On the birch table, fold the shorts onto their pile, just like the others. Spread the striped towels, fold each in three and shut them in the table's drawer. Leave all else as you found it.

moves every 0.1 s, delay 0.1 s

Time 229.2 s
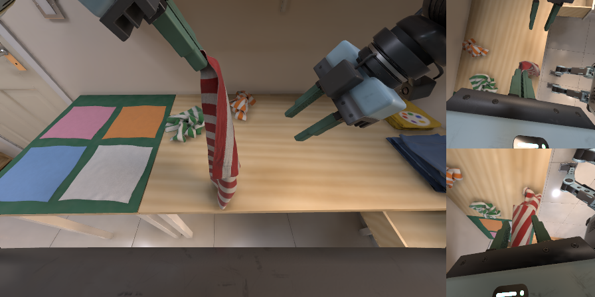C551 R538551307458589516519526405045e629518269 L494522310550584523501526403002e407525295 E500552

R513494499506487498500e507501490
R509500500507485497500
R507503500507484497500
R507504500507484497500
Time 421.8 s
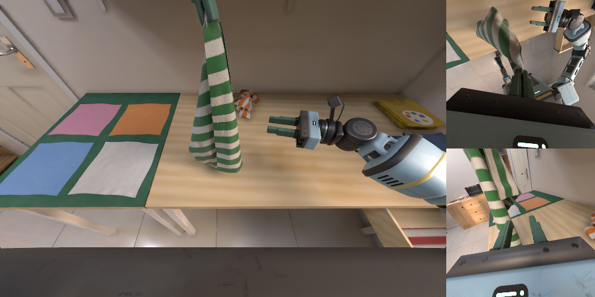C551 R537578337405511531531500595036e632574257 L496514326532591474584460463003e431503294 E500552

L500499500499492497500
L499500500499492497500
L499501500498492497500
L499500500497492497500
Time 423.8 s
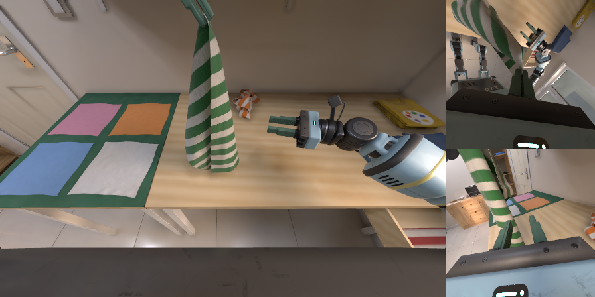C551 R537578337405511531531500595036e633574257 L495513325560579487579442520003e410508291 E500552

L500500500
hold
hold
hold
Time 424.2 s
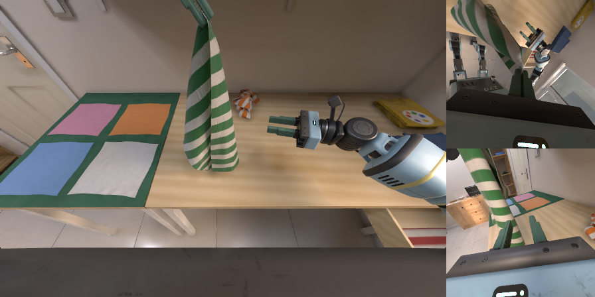C551 R537578337405511531531500595036e633574257 L495513325561578487579442520003e410508291 E500552

hold
hold
hold
hold
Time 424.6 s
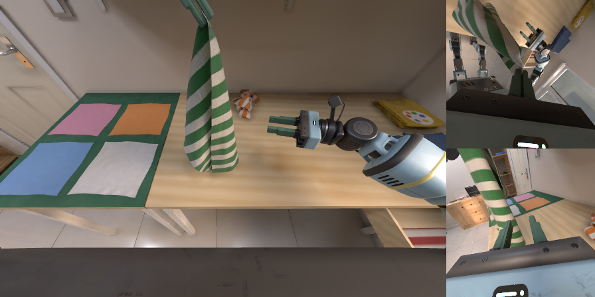C551 R537578337405511531531500595036e633574257 L495513325561578487579442520003e410508291 E500552

hold
hold
hold
hold
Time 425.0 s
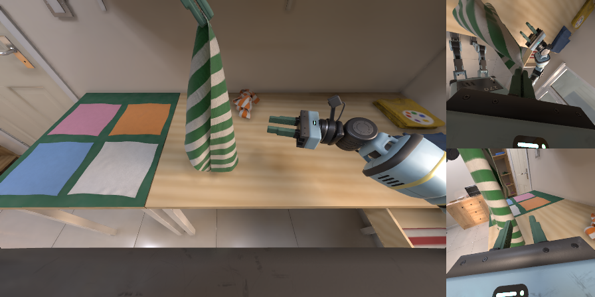C551 R537578337405511531531500595036e633574257 L495513325561578487579442520003e410508291 E500552

hold
hold
hold
hold
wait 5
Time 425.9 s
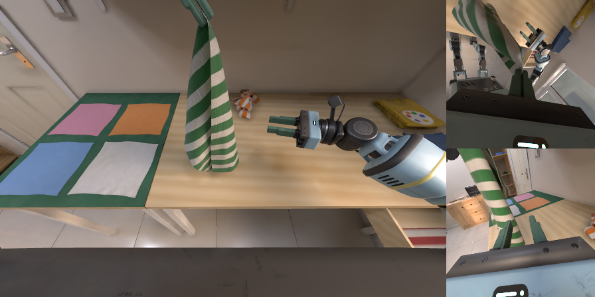C551 R537578337405511531531500595036e633574257 L495513325561578487579442520003e410508291 E500552

hold
hold
hold
hold
R499499503500497500500
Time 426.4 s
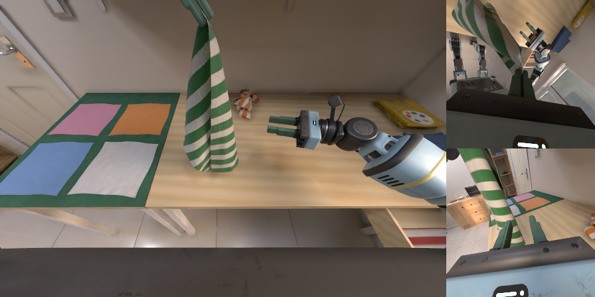C551 R537578337405511531531500595036e633574257 L495513325561578487579442520003e410508291 E500552

R497499506500493501500
R495498509500491501500
R494498511500489501500
R494497511500488501500e481501525
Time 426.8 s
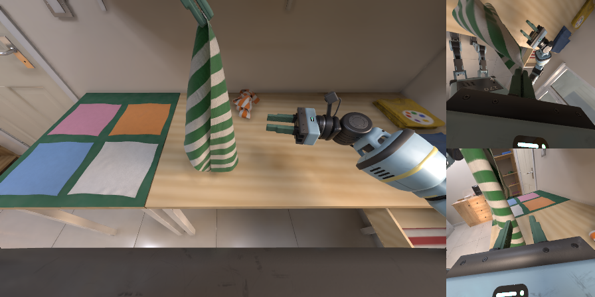C551 R535578339403510522522500597036e629576262 L495513325561578487579442520003e410508291 E500552

R493498510500487501500
R491498510501487500500
R490498509500488500500
R490497509500488501500
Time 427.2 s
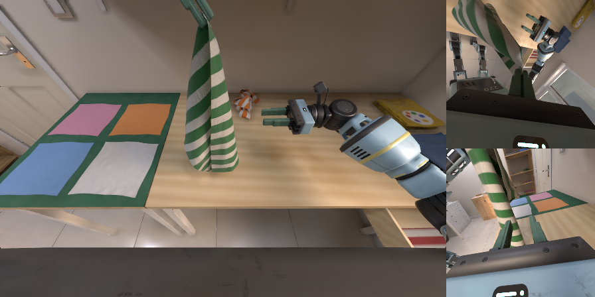C551 R532577345400509501501500600036e617576276 L495513326561578487579442520003e410508291 E500552

R489497508500488501500
R490498507500490500500
R492499505500493500500e479501514
hold
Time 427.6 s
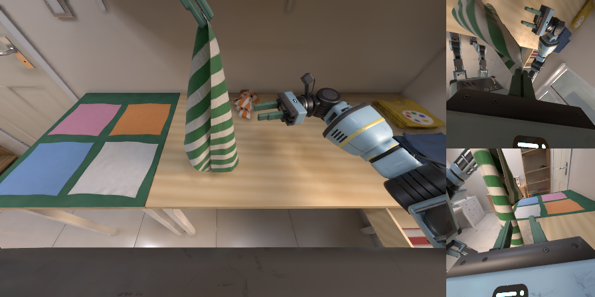C551 R528576348401507485485500599036e608575284 L495513326561578487579442520003e410508291 E500552

hold
hold
R500500501
hold
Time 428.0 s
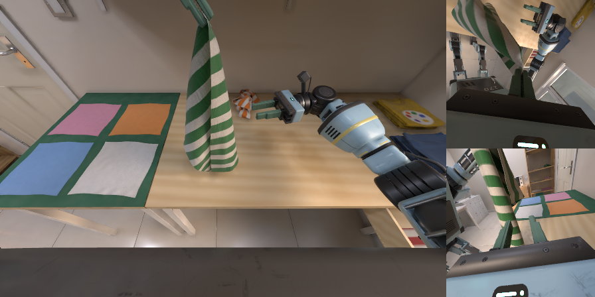C551 R527576348402507483483500598036e605576285 L495513325561578487579442520003e410508291 E500552

hold
hold
R497498498
R494496496500501501500
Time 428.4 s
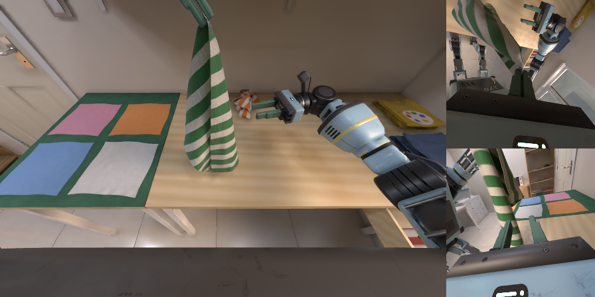C551 R526576348402507483483500599036e605576285 L495513325561578487579442520003e410508291 E500552

R491494494500502501500
R490493493500503501500
R489492493500503501500
R488492493500503501500
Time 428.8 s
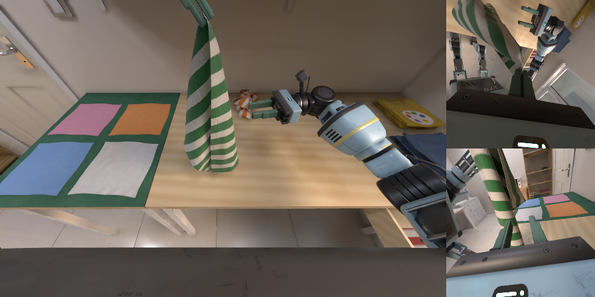C551 R522573346401506486486500599036e606577284 L495513325561578487579442520003e410508291 E500552

R488492493500503500500
R489492493500503500500
R489492493500503501500
R489492493500503501500
